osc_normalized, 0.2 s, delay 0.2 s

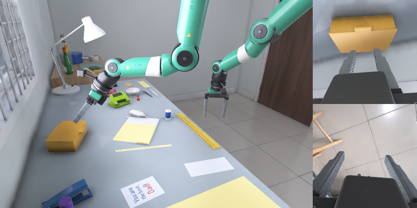R 271 43 -2, 0 0 -100, 0 -100 0, 80. L -8 611 106, -10 63 -77, -99 -15 0, 35. Base. Camera -662 266 459, 91 7 -40, 8 -100 0

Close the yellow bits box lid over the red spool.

[0.000, 0.000, 0.000, 0.000, 0.000, 0.000, -1.00, -0.001, -0.010, 0.020, 0.016, 0.004, -0.001, -1.00, 0.000, 0.000, 0.000]
